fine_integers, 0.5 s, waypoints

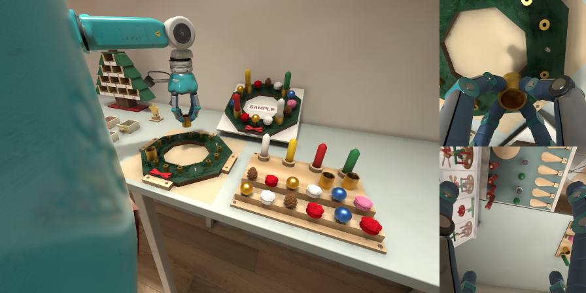R 520 -255 407, 0 0 -100, 0 100 0, 126, tips 0 -73 123, 72 0 123, 0 72 123, -72 0 123. L 331 573 102, -1 0 -100, -46 89 0, 22, tips 0 18 122, 18 0 123, 0 -18 122, -17 0 123. Base. Head 57 31. Camera 126 75 314, 47 72 -51, 83 -55 0
52042,-25506,40671,12,-31408,-10,12610,0,-7263,12318,7240,0,12327,0,7240,12327,-7239,0,12327,33149,57260,10229,7395,-30460,17,2226,0,1774,12204,1802,0,12292,0,-1792,12236,-1735,0,12273,0,0,0,9881,5395

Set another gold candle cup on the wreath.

52060,-25614,40598,-8,-31409,-10,12610,0,-7253,12323,7235,0,12329,0,7235,12329,-7235,0,12329,32394,63142,9533,14731,-27706,-111,790,0,793,11732,-8,0,11336,0,-230,11468,89,0,11300,-2,-1,4,9752,5403
